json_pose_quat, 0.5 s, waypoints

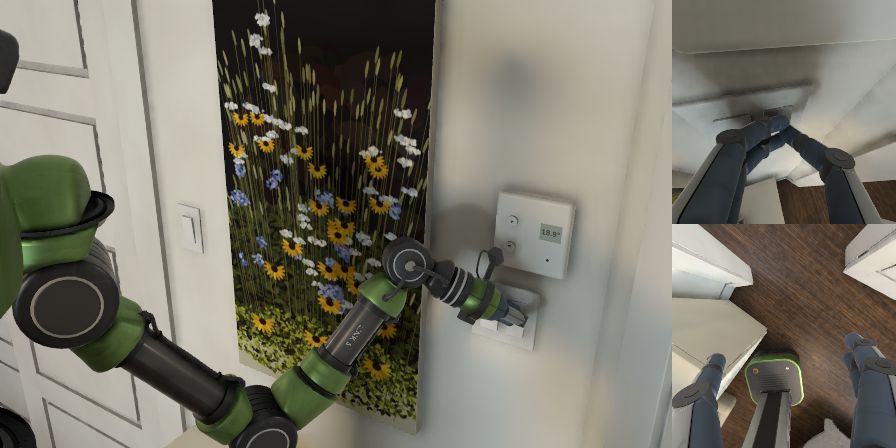R 590 -230 944, 8 7 -99, -5 -100 -8, 126, tips 0 -75 146, 12 74 147, -12 74 147. L 753 334 1368, 74 35 -57, 43 -90 0, 0, tips 0 4 144, 12 -4 146, -12 -4 146. Camera 273 -558 1941, 18 91 -38, 98 -20 -1
{"right": {"position": [0.590, -0.230, 0.944], "rotation": [0.038, -0.998, 0.027, -0.041], "gripper": 0.126, "thumb": [0.000, -0.075, 0.146], "index": [0.012, 0.074, 0.147], "middle": [-0.012, 0.074, 0.147]}, "left": {"position": [0.753, 0.334, 1.368], "rotation": [0.103, -0.865, -0.194, -0.450], "gripper": 0.000, "thumb": [0.000, 0.004, 0.144], "index": [0.012, -0.004, 0.146], "middle": [-0.012, -0.004, 0.146]}}

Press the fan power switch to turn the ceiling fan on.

{"right": {"position": [0.591, -0.231, 0.944]}, "left": {"position": [0.749, 0.330, 1.366], "thumb": [0.000, 0.003, 0.144], "index": [0.012, -0.005, 0.146]}}
